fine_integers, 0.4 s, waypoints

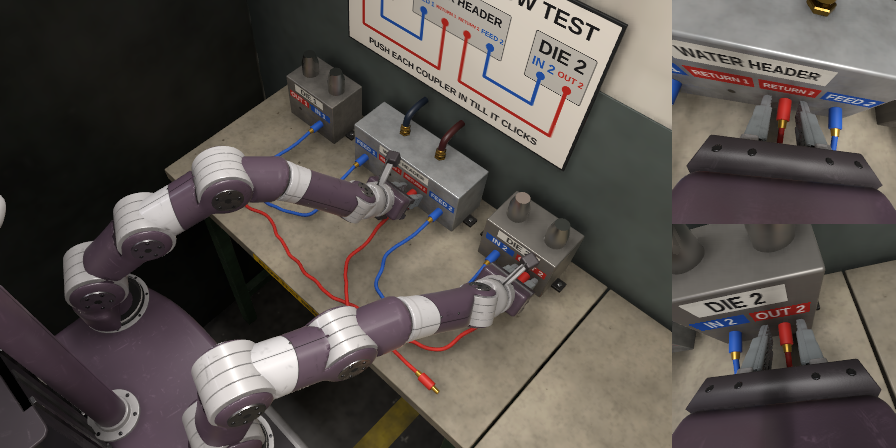R 673 -326 55, 79 1 -61, 1 -100 0, 35. L 669 -27 54, 76 3 -65, 3 -100 -2, 36. Base. Camera 41 -517 1117, 36 43 -83, 72 -69 -4
67282,-32577,5530,-28156,-167,-13777,3537,66941,-2680,5375,-28293,-250,-13014,3552,0,0,0

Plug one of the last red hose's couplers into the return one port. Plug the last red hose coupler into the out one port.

67212,-32631,5624,-28138,-161,-13806,3537,66819,-2767,5418,-28282,-237,-13034,3552,0,0,0
